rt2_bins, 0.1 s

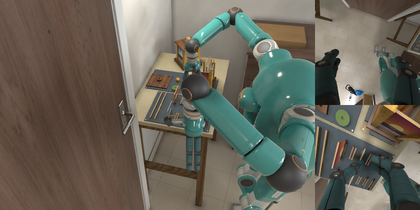R 373 -362 126, -4 -2 -100, -97 -24 5, 14, tips 0 -16 145, 12 15 147, -12 15 146. L 398 351 417, 0 -1 -100, 0 -100 1, 126, tips 0 75 145, 12 -74 147, -12 -74 147. Base. Camera 430 937 1111, 9 -74 -66, -100 -7 -5

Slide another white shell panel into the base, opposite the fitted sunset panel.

0 132 132 115 128 130 102 225 128 128 128 128 128 128 128 128 128 128 128 128 128 128 128 0 128 128 128 128 128 128 128 128 128 128 128 128
